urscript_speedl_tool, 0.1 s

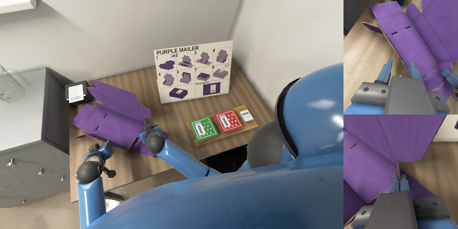R -126 776 368, -30 72 63, 91 0 43, 6. L -314 739 264, -17 72 68, 89 -18 41, 45. Base. Camera 1599, 0 86 50, 100 0 0

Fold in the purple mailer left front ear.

speedl(in_tool([0.000, 0.000, 0.000, 0.00, 0.00, 0.00]), a=5) # right
rq_move(255) # right
speedl(in_tool([-0.012, 0.000, 0.015, 0.27, -0.02, 0.19]), a=5) # left
rq_move(130) # left
set_base([0.000, 0.000, 0.00])
